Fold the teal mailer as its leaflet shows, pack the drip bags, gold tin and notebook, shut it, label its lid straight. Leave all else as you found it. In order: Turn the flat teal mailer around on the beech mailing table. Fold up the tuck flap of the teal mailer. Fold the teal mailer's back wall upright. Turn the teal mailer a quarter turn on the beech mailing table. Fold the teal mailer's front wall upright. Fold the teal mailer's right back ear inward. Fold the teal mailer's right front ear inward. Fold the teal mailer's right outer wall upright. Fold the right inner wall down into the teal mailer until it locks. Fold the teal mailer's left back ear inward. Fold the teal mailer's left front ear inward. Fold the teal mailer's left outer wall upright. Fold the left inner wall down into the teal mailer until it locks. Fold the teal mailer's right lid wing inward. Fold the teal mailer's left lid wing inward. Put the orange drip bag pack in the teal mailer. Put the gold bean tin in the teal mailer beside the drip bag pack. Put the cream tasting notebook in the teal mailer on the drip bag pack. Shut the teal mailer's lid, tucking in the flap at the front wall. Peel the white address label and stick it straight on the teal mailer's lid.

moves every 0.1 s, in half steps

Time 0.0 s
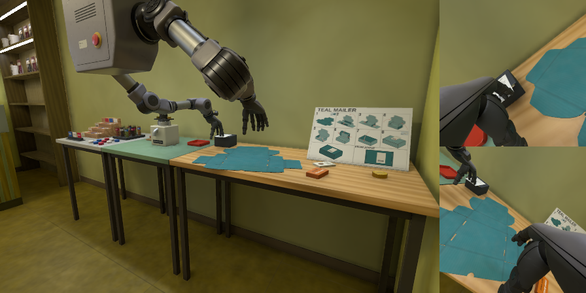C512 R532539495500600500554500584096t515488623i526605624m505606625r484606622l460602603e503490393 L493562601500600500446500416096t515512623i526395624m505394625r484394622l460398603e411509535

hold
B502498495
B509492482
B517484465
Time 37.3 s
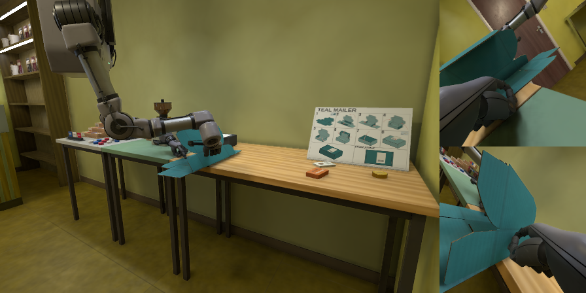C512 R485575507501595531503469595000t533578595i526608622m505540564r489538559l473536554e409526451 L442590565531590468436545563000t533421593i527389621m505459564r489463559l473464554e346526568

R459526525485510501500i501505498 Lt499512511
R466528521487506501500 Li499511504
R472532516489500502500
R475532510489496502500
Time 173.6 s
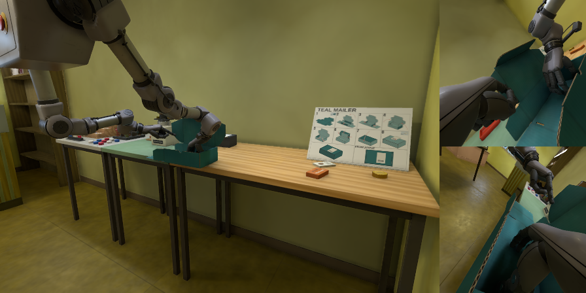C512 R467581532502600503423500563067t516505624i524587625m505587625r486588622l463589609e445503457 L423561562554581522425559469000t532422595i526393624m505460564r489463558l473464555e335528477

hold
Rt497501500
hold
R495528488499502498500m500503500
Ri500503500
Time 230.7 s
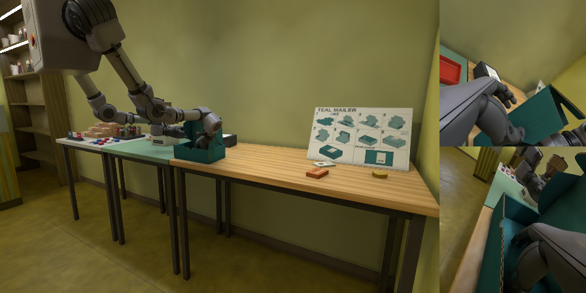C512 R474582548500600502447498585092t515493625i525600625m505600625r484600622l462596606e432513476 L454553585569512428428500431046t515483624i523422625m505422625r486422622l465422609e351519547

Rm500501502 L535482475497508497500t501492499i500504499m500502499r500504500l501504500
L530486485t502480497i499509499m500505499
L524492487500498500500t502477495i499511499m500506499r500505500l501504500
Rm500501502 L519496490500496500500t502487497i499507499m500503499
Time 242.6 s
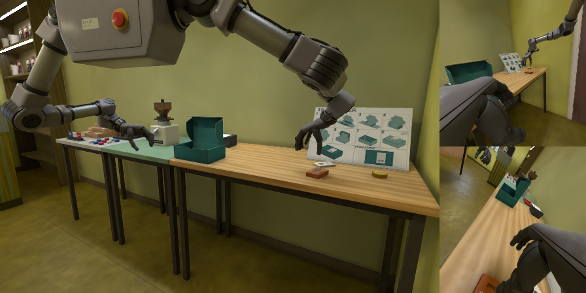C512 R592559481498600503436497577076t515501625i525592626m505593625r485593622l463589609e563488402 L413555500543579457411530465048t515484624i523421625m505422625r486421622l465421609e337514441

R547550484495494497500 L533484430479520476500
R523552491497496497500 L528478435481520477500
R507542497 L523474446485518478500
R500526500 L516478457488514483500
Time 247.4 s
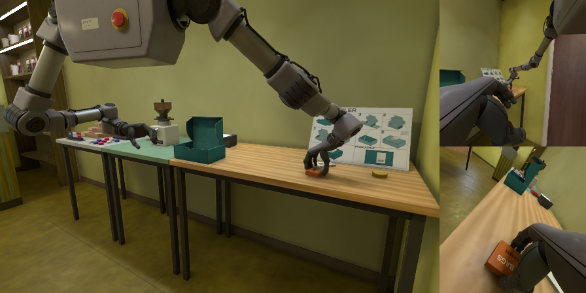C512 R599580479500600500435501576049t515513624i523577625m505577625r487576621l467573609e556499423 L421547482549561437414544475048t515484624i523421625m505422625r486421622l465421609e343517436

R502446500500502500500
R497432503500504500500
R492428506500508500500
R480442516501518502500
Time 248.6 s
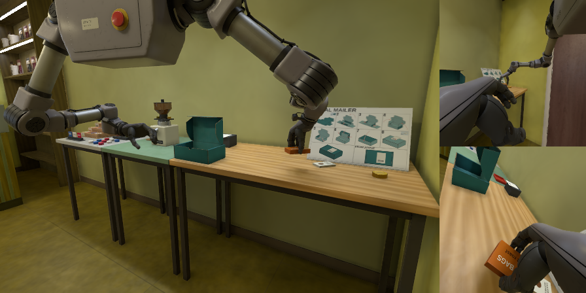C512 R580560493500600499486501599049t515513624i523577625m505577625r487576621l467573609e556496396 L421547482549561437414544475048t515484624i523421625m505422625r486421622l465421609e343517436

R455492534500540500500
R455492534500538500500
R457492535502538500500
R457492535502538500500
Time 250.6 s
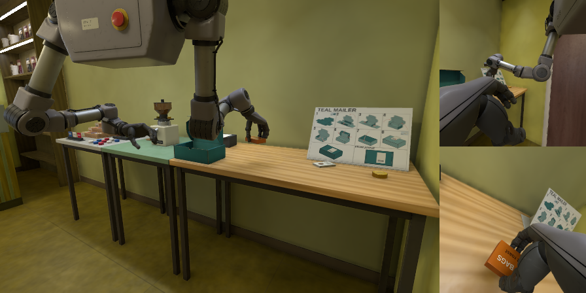C512 R541553523499600500585501553049t515513624i523577625m505577625r487576621l467573609e486525439 L421547482549561437414544475048t515484624i523421625m505422625r486421622l465421609e343517436

hold
B500501501
B495503509
B487507523
B478511539
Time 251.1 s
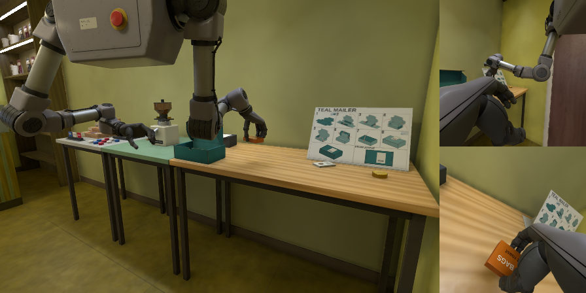C512 R537553524500600500583500555049t515513624i523577625m505577625r487576621l467573609e484525439 L418547480551561439414544473048t515484624i523421625m505422625r486421622l465421609e341517432

B470515554
B464518564
B461519570
B460520572
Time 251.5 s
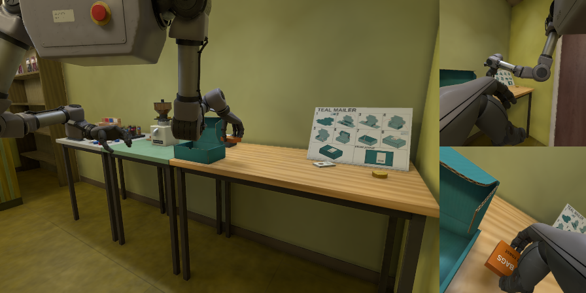C512 R507553529500600499572501569049t515513624i523577625m505577625r487576621l467573609e470525435 L397547464561561449421544458048t515484624i523421625m505422625r486421622l465421609e330517403

B462519569
B467516559
B474512547
B483508531
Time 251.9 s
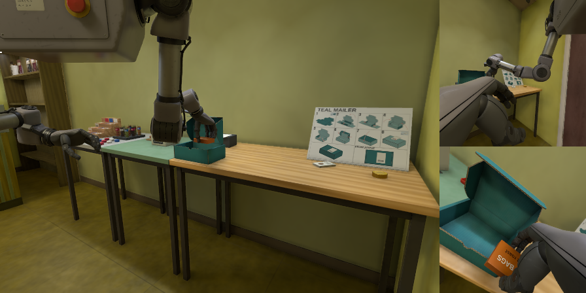C512 R476553527500600499559501581049t515513624i523577625m505577625r487576621l467573609e457525429 L380547444569561460429544444048t515484624i523421625m505422625r486421622l465421609e325517373

B492504516
hold
Rt501514498i500494500m500497500r500498500
hold
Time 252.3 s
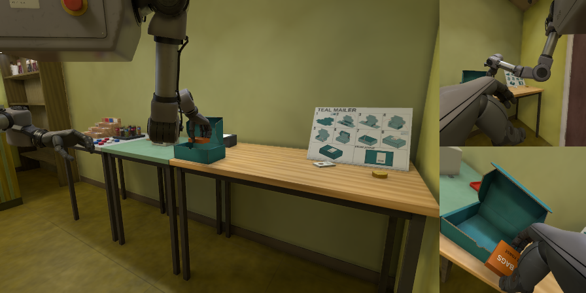C512 R472553527500600500556500583049t515513624i523577625m505577625r487576621l467573609e455525428 L378547442570561462431544442048t515484624i523421625m505422625r486421622l465421609e325517368

hold
hold
hold
R499502514
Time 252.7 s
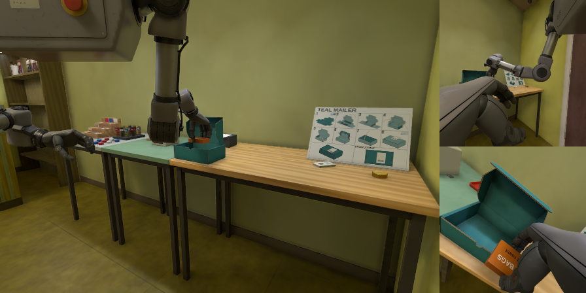C512 R472553527500600499556501583049t515513624i523577626m505577626r487577622l467573609e455525428 L378547441570561462431544443048t515484624i523421625m505422625r486421622l465421609e325517368

R498506533
R497510557500502500500
R497518575
R501530582
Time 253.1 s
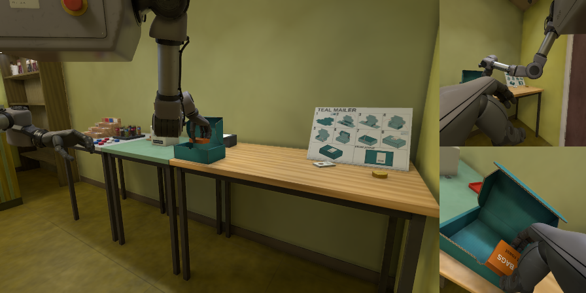C512 R471556540500600499557501582049t515513624i523577626m505577626r487577622l467573609e456523438 L378547441570561462431544442048t515484624i523421625m505422625r486421622l465421609e325517368

R508544578502500499500
R512562560
R513574542
R509576521
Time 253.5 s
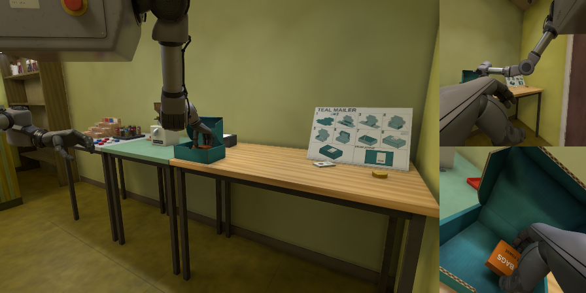C512 R473569551500600499557500582049t515513624i523577626m505577626r487577622l467573609e459518449 L378547441570561462431544442048t515484624i523421625m505422625r486421622l465421609e325517368

R506568510
R503556503
R500536500
R500522500
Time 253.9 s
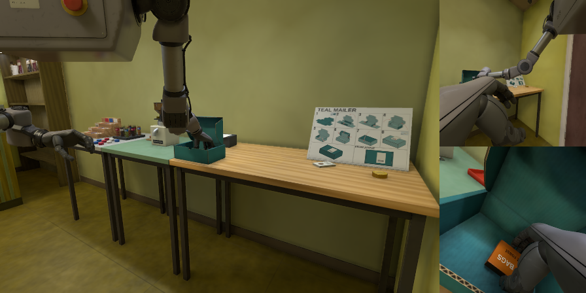C512 R474580552500600500557500582049t515513624i523577626m505577626r487577622l467573609e460517452 L378547441570561462431544443048t515484624i523421625m505422625r486421622l465421609e325517368

R500514500
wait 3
Rt500506500i500496500m500498500r500499500
Rt500501500i500499500m500499500r500499500
Rt500499500i500501500m500501500r500501500l500501500
hold
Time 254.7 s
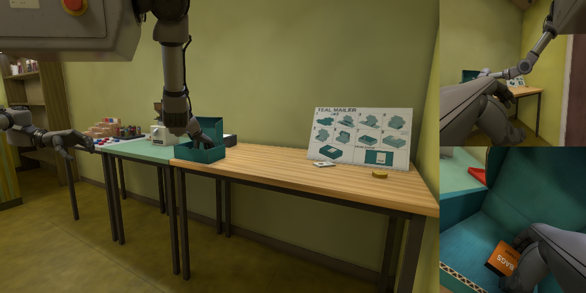C512 R474581552500600500557500582052t515511624i523578626m505578626r487577622l467573609e460517452 L378547441570561462431544443048t515484624i523421625m505422625r486421622l465421609e325517368

Rt500499500i500502500m500502500r500502500l500502500
Rl500502500
R500498500t500497500i500503500m500503500r500503500l499504500
R500492500r500503500
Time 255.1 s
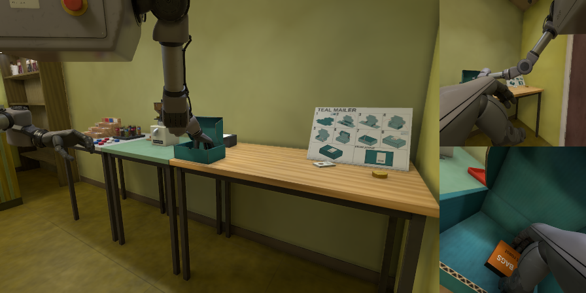C512 R474581552500600500557500582056t515510624i524581626m505581626r486580622l466576609e460517452 L378547441570561462431544443048t515484624i523421625m505422625r486421622l465421609e325517368

R498480500i500504500m500504500r500505500l499506500
R498466500t500501500l499505500
R499448498t500501500l499504500
R496428493l499504500
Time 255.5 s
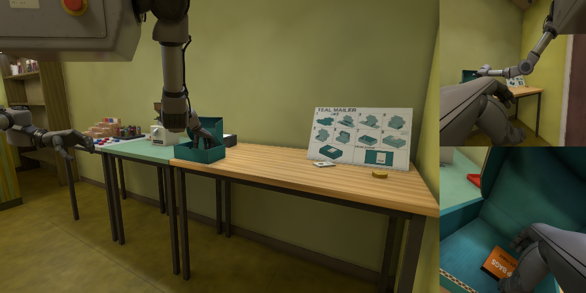C512 R474572552500600500557500582059t515509624i524584626m505584626r486584622l465582609e460518450 L378547441570561462431544443048t515484624i523421625m505422625r486421622l465421609e325517368

R491420477
R490424456
R491438436
R494456422
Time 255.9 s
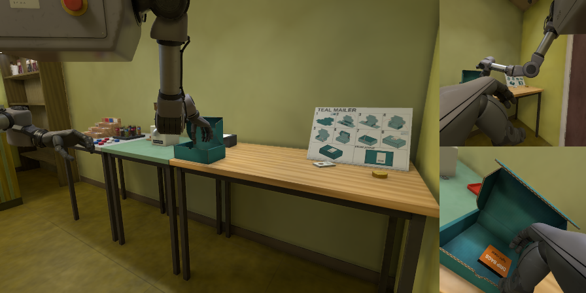C512 R472557542500600501557499582059t515510624i524584626m505584626r486584622l464584609e457521442 L378547441570561462431544443048t515484624i523421625m505422625r486421622l465421609e325517368

R498474423
R500486440
R501492463
R502496484
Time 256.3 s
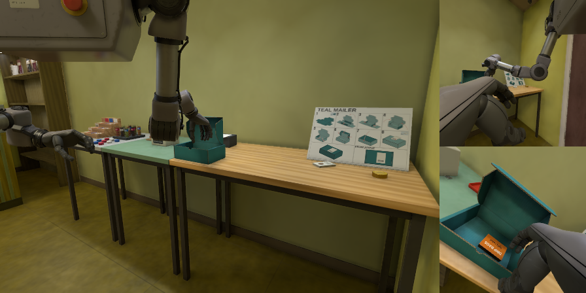C512 R472554531500600501557499582059t515510624i524584626m505584626r486584622l464584609e455525431 L378547441570561462431544443048t515484624i523421625m505422625r486421622l465421609e325517368

hold
hold
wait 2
B500499499
B500492494
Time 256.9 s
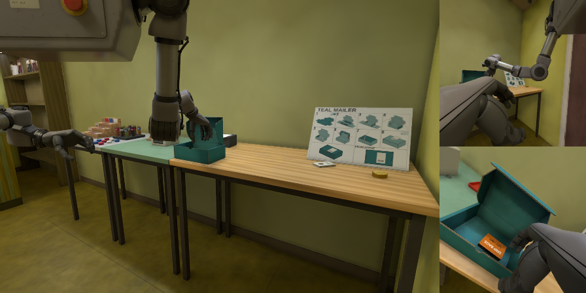C512 R472554530500600500557500582059t515510624i524584626m505584626r486584622l464584609e455525431 L378547442570561462431544443048t515484624i523421625m505422625r486421622l465421609e325517368

B500480485
B499465474
B497453465
B496444457
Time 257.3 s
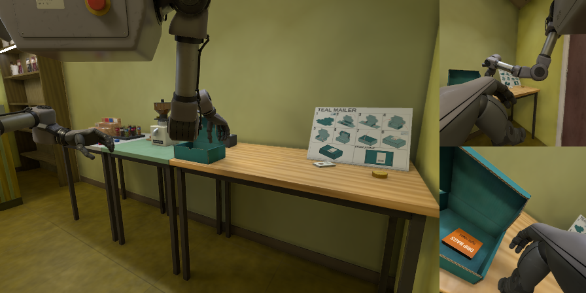C512 R499554527500600500564500577059t515510624i524584626m505584626r486584622l464584609e471525429 L397547445567561456426544448048t515484624i523421625m505422625r486421622l465421609e336517375

B496439453
B496437452
B496440455
B497448460
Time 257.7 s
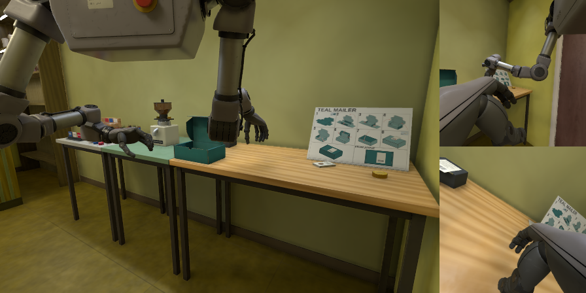C512 R542554515500600500574500568059t515510624i524584626m505584626r486584622l464584609e501525422 L431547448560561448420544459048t515484624i523421625m505422625r486421622l465421609e360517387

B498458467
B498470476
B499484487
hold
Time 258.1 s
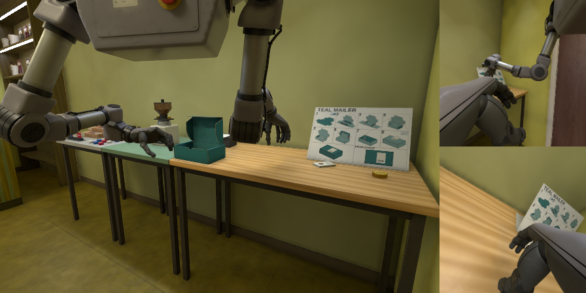C512 R561554507500600500578500563059t515510624i524584626m505584626r486584622l464584609e517525417 L446547448557560444418544464048t515484624i523421625m505422625r486421622l465421609e374517392

hold
hold
hold
hold
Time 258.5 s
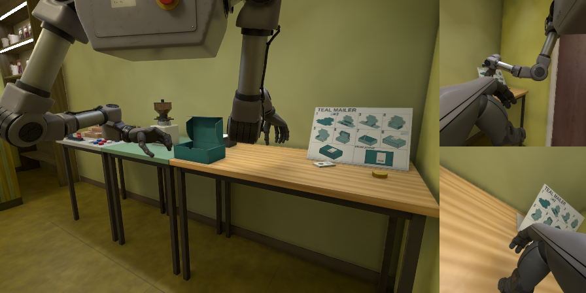C512 R559554508500600500577500563059t515510624i524584626m505584626r486584622l464584609e516525417 L444547448557561444418544464048t515484624i523421625m505422625r486421622l465421609e373517392

hold
Rt500499500i500502500m500501499
Rt500494501i501507501m500505500r501493498l500498500
Rt500486500i501515500m500512500r502472487l504481499
Rt500482499i501515499m500518500r503457463l508458483
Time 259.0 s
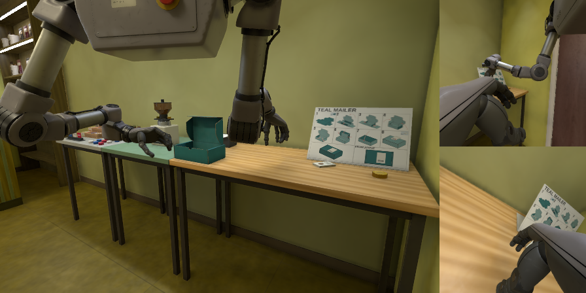C512 R559554508500600500577500563077t515501625i525595626m505592626r487566615l466573609e516525417 L445547448557561444418544464048t515484624i523421625m505422625r486421622l465421609e373517392

Rt500484498i501514498m500518500r502466454l508457462
Rr501483462l505472455
Rl501492469
Rr500499493l500500487
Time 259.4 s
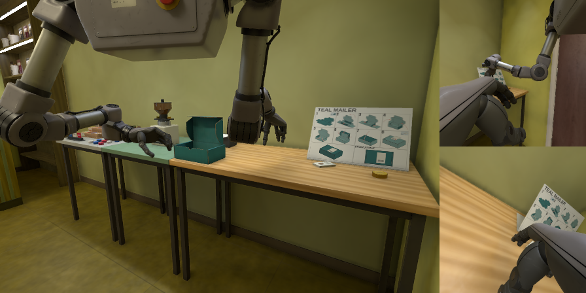C512 R559554508500600500577500563096t515488623i526605624m505606626r489539571l473536564e516525417 L445547448557561444418544464048t515484624i523421625m505422625r486421622l465421609e374517392

Rr500500494l500501494
R509500496m500499499r500501496
R523500491500498500500
R545502484500494500500t500502501i500499501m500499500
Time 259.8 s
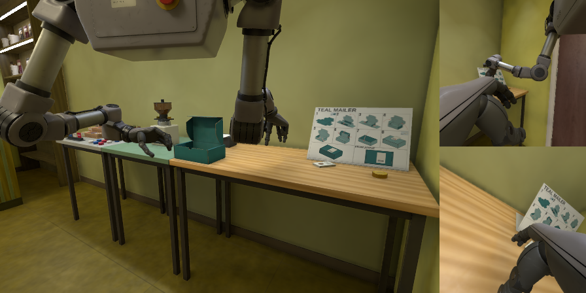C512 R562554507500600500577500564096t515488623i526605624m505605625r489540566l473537560e518525416 L444547448557561444418544464048t515484624i523421625m505422625r486421622l465421609e373517392

R568504475500490500500t500508502i500496501m500497501r500500498l500501499
R586504469500490500500t500503501i500498501m500498500r500500499l500501500
R593504464500490500500t500502501i500498501m500500499
R597502463500488500500m500498500r500500501
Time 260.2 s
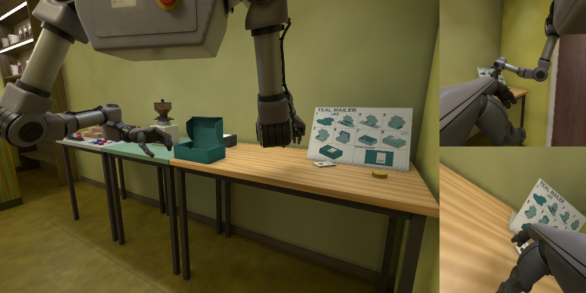C512 R580555500500600500572500570096t515492624i526603625m505604625r489540565l473538559e536526409 L444547448557561444418544464048t515484624i523421625m505422625r486421622l465421609e373517392

R599504462500486500500i500499500m500499500
R597504463500488500500t500501500i500499500
R597504463500488500500t500507501i500499500m500497500r500500499l500500499
R598504462500488500500t500501500i500503499m500498500r500499500l500499500
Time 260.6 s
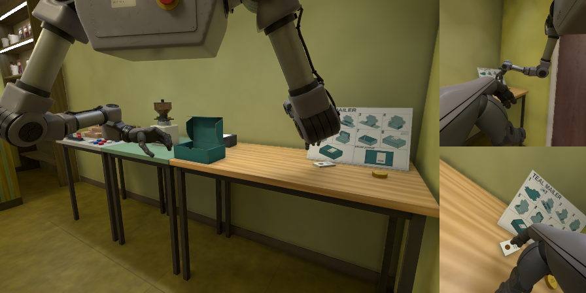C512 R601556492500600500565500576088t515496625i525597627m505601625r489540566l473538559e561520397 L444547448557561444418544464048t515484624i523421625m505422625r486421622l465421609e373517392

R598504462500488500500t500501500i500502499m500496500r500500501
R597504463502490500500t500500499m500497500r500500501
R599504464502488500500i500502499m500497500
R599504462500488500500t500502500i500503498m500497500
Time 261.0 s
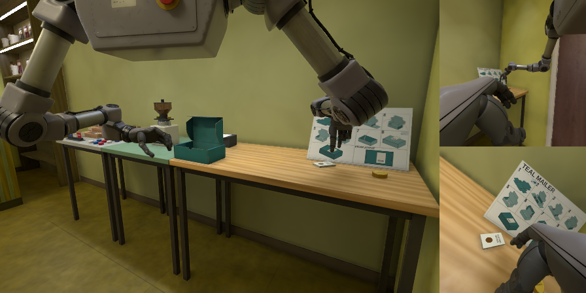C512 R622557485500600500557500582085t515497624i525595627m505598625r489540567l473537559e580507387 L445547448557561444418544464048t515484624i523421625m505422625r486421622l465421609e373517392

R597504463500488500500t500502500i500503498
R597504463500488498500t500503500i501506498m500499500
R597504463500488498500t500509501i501505499m500497500r500500498l500501499
R595510463500490500500t500501500i501508498m500498500r500500499l500501500
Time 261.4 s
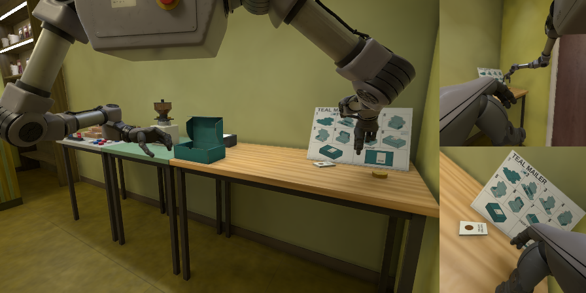C512 R643558477500600500550500587079t515502625i525597627m505595625r489540566l473538559e591495385 L445547448557561444418544464048t515484624i523421625m505422625r486421622l465421609e373517392

R586516467500490500500t500501500i500503498m500497500
R568528475500492500500i500497499m500498500r500500501l500500501
R550542481500494500500i499492499
R527548490t500507500i500500501m500496500r500501500l500499500
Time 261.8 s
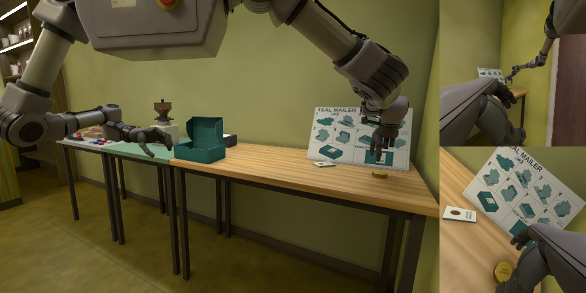C512 R656565472499600500545500589077t515501625i525594625m505593625r489540566l473538560e592494392 L445547448557561444418544464048t515484624i523421625m505422625r486421622l465421609e373517392

R509544496t499500500i500501500m500499500r500500501
R500530500t500499500i500498500r500500501
Ri500499499m500502500r500499500
R500502500500500498500i500498499m500501500
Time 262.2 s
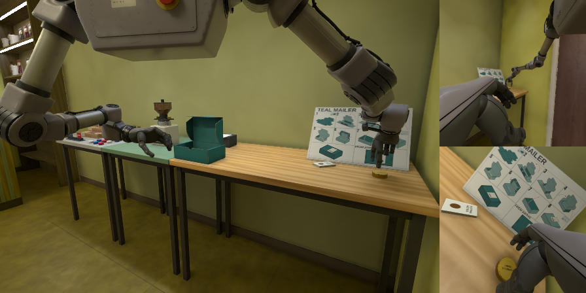C512 R656570472499600500545500589077t515502625i525595626m505592625r489540566l473537559e590496397 L445547448557561444418544464048t515484624i523421625m505422625r486421622l465421609e373517392

Rt500502500i500501500m500499500r500500499
Rt500510501i500496501m500494500r500501498l500501498
R506504501t500501500i500498500m500499500r500501500l500501500
R512512501t500501500i500499500m500499500
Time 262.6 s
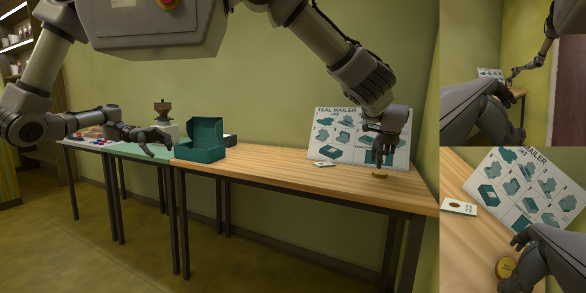C512 R657570472500600500545500589069t515506625i525592626m505589625r489541565l473538559e590497397 L445547448557561444418544464048t515484624i523421625m505422625r486421622l465421609e374517392

R518524504t500505500i500497500m500497500r500500499l500500499
R520536503t500500499i500500499m500499500r500499501l500500501
R516542504t500500499i500497499m500499500
R510542502t500498499i500497499m500499500r500500501
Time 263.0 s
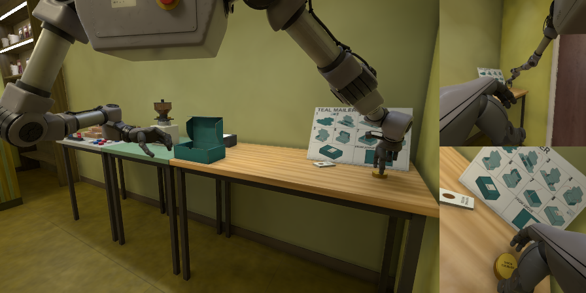C512 R660578472500600501545500589068t515507624i524590625m505588625r489540566l473538560e588496410 L445547448557561444418544464048t515484624i523421625m505422625r486421622l465421609e373517392

R501530506500498498500t500503500i500499500m500498500
R499512514501498496500t500500501i500497500m500499500
R500502510501498496500
Rt500498500m500501500
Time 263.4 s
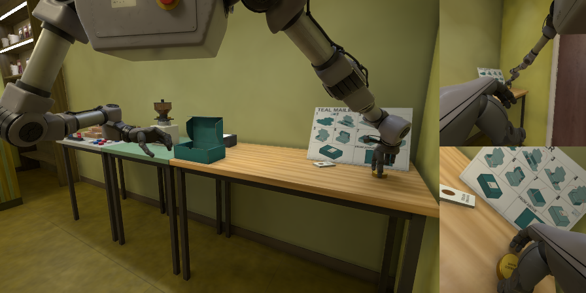C512 R660580474502600502544498590065t515507625i524587625m505587625r489540566l473538560e587493420 L445547448557561444418544464048t515484624i523421625m505422625r486421622l465421609e373517392

hold
R500500500t500498499i500498500m500499500
Rt500501500i500495501m500496500
Rt500505500i499494500m500495500
Rt500506500i499494500m500495500
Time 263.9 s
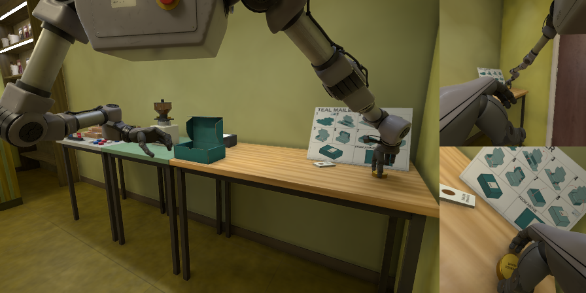C512 R660580474502600502544498590059t515508624i524582625m505583625r489540566l473538560e587493420 L445547448557561444418544464048t515484624i523421625m505422625r486421622l465421609e374517392

Rt500505500i500495500m500495500
Rt500505500i500495500m500495500
Rt500504500i500495500m500495500
Rt500504500i500495500m500495500
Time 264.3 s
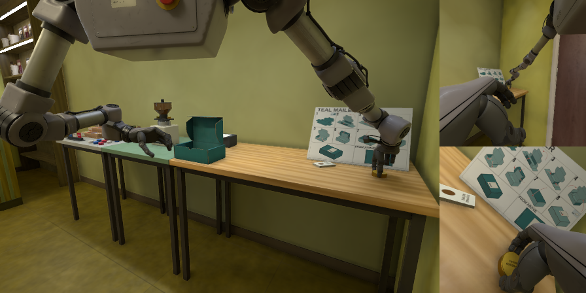C512 R660580474502600502544498590048t515513624i523576625m505578625r489540566l473538560e587493420 L445547448557561444418544464048t515484624i523421625m505422625r486421622l465421609e374517392

Rt500504500i500495500m500495500
Rt500499500i500495500m500501500
Rt500505500i500499500m500498500
Rt501514498i500495499m500494498r500500498l500500498
Rt501524496i499492498m500489497r500500497
